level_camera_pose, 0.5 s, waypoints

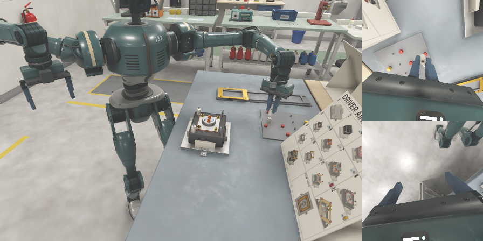R -424 369 671, 0 100 0, 79 0 62, 110. L 379 484 814, 1 100 -1, -68 1 74, 14. Base. Camera 604, 0 56 83, 100 -1 0
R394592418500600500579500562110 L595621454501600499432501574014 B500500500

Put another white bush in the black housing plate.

R394592418500600501579500561110 L564615438500600499508501600000
